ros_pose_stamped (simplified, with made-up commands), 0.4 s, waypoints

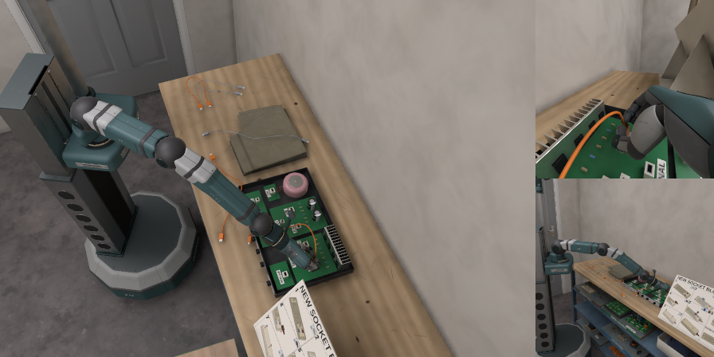R 855 -305 51, 65 24 -72, 45 -89 11, 1, tips 18 32 107, 19 53 108, 6 44 74. Base. Camera 759 -894 1410, -6 55 -83, 99 12 0
pose: {position: {x: 0.8554, y: -0.3053, z: 0.0511}, orientation: {x: -0.898, y: -0.236, z: -0.370, w: 0.037}}
gripper: {position: 0.0014}
thumb: {thumb_x: 0.0181, thumb_y: 0.0317, thumb_z: 0.1065}
index: {index_x: 0.0191, index_y: 0.0527, index_z: 0.1075}
middle: {middle_x: 0.0065, middle_y: 0.0436, middle_z: 0.0742}
base: {forward: 0.0000, left: 0.0000, turn_left: 0.000}

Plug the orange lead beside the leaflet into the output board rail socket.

pose: {position: {x: 0.8546, y: -0.3086, z: 0.0353}, orientation: {x: -0.899, y: -0.234, z: -0.368, w: 0.037}}
gripper: {position: 0.0000}
thumb: {thumb_x: 0.0214, thumb_y: 0.0610, thumb_z: 0.0884}
index: {index_x: 0.0242, index_y: 0.0307, index_z: 0.0892}
middle: {middle_x: 0.0065, middle_y: 0.0437, middle_z: 0.0690}
